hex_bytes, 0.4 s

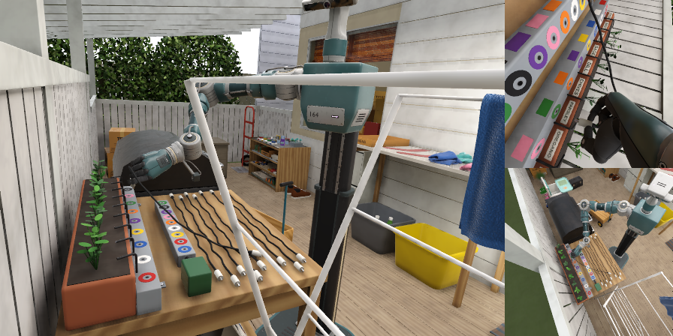R -363 297 918, -89 45 3, -3 1 -100, 2, tips 17 35 106, 18 58 108, 6 45 62, -10 43 56, -22 42 51. Base. Camera 421, 2 25 97, 100 -6 0

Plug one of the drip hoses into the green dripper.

8DB82E8BC7C67FF875FFF800800800800800800800800800800800800800800800800800800
